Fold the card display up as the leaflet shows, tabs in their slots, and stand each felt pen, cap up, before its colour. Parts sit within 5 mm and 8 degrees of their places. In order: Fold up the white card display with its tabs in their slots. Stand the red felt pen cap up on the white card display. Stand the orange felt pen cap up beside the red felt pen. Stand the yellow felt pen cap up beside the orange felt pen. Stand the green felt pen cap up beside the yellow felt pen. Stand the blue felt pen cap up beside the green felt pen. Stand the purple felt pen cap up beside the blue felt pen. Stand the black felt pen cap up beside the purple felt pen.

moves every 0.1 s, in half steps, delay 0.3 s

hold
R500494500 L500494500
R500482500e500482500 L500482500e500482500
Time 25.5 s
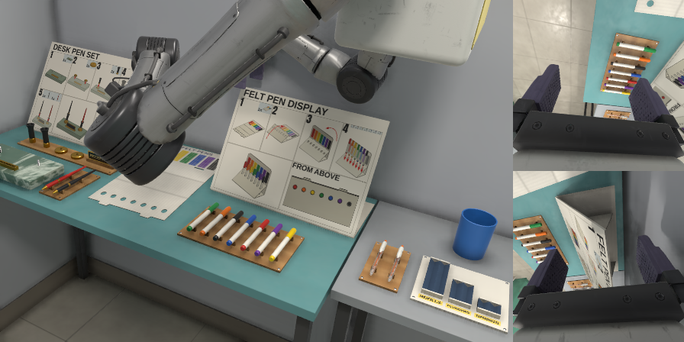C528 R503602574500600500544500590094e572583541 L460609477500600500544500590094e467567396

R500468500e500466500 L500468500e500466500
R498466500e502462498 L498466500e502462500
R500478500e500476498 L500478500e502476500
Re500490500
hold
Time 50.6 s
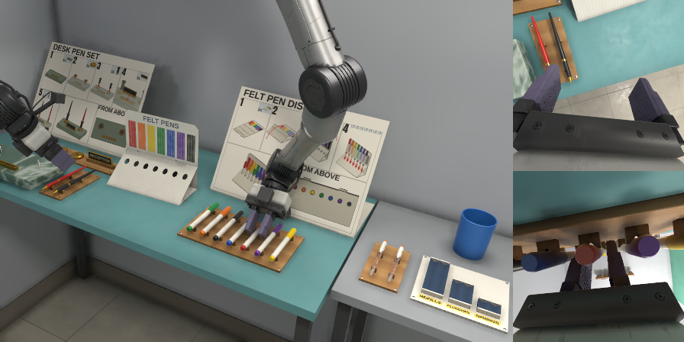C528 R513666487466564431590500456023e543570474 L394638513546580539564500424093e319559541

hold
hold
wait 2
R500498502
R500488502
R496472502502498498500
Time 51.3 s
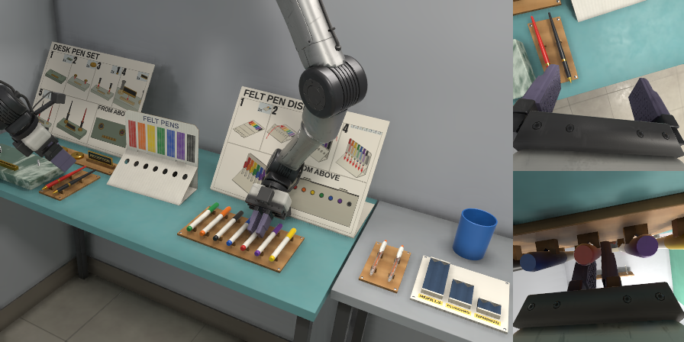C528 R513666487466564431590500456011e543570474 L394638513546580539564500424093e319559541

R480452510516496494500
R456436524532496490500
R428438536542496486500
R408448548544496486500
R398458552542494488500
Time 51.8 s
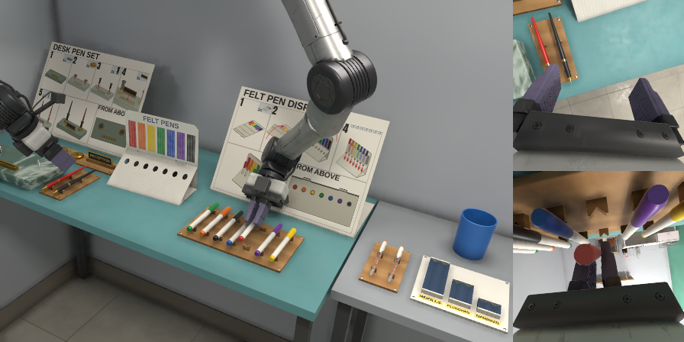C528 R510659489470571436591501458011e546566471 L394638513546580539564500424093e319559541

R396464554540494488500
R394470556540496488500
R394472558540496488500
R394474560540496486500
R398476564540494486500
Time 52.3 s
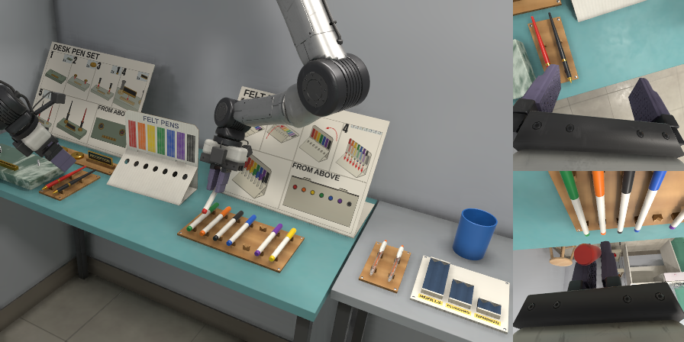C528 R485646502483593467593504463011e541565462 L394638513546580539564500424093e319559541

R398480568540494486500
R402482574542494486500
R404484578542494486500
R408486582542496488500e418528540
R410490588542496488500e422526550
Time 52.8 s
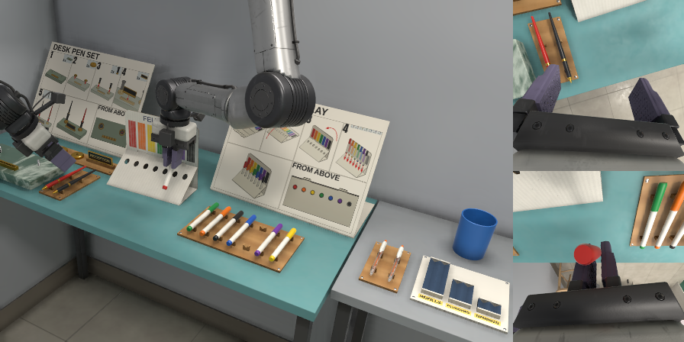C528 R457640520496600503595505470011e518574462 L394638513546580539564500424093e319559540

R414494592542494486500e422522558
R418500590540494486500e424516562
R424508584540494488500e432512564
R442520568536494490500e448510558
R460528550530494490500e464506548
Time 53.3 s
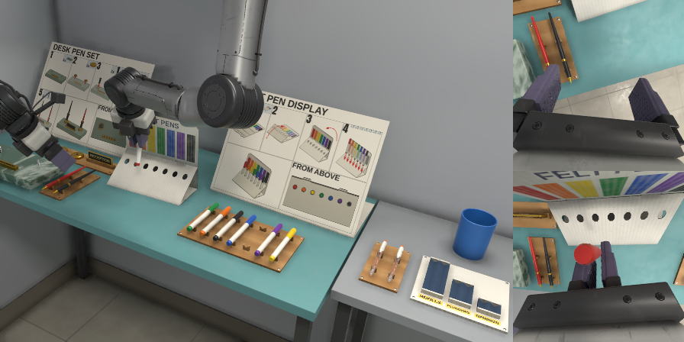C528 R433637544508591541597503476011e495581474 L394638513546580539564500424093e319559540

R482520526518496494500
hold
R502502498
hold
hold
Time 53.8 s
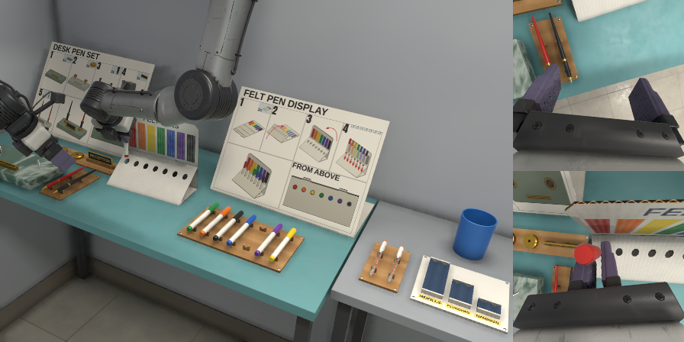C528 R421641558513576563598500480011e482583487 L394638513546580539564500424093e319559540

hold
R502506498
R500512498
R500522500
R500528500
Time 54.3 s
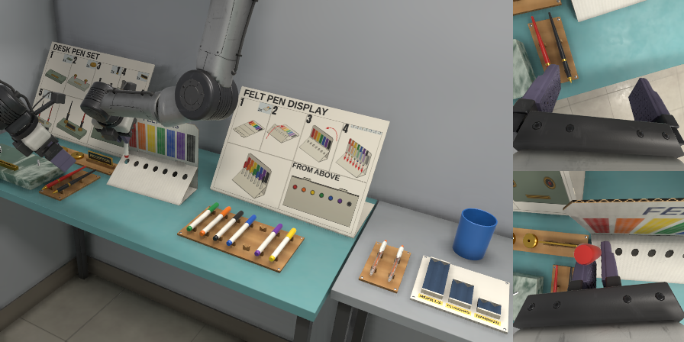C528 R421642557513577563598500480011e482583487 L394638513546580539564500424093e319559541

R500520500
hold
hold
hold
R502518500
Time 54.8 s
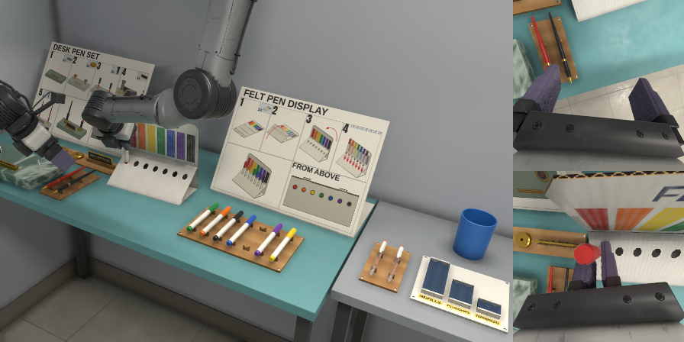C528 R421647557513577563598500480011e482583489 L394638513546580539564500424093e319559541

R500536500
R500540500
R500534500
R500526500
R500516500
hold
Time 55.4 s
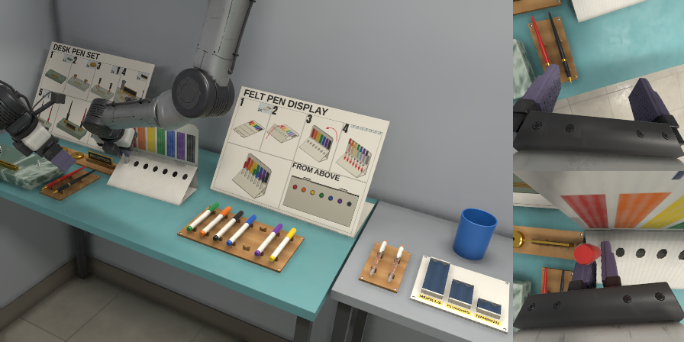C528 R421653557513576563598500480011e480583491 L394638513546580539564500424093e319559540

hold
R500500500500500500512
hold
hold
hold
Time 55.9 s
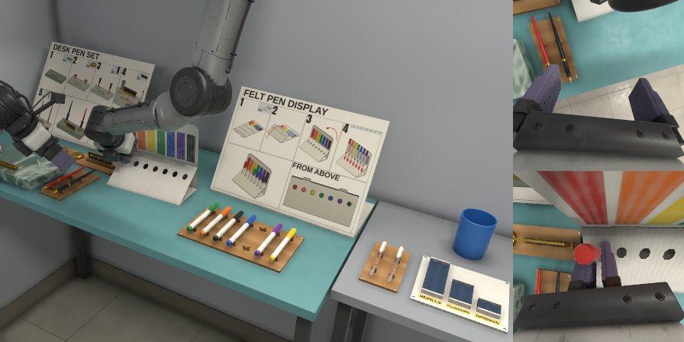C528 R421656557513577563598500480011e479583493 L394638513546580539564500424093e319559540

R500496494498502500500
R502476468490502504500
R508456436482502506500e532496440
R530454410470504510500e550492422
R552462400460506514500e564486416
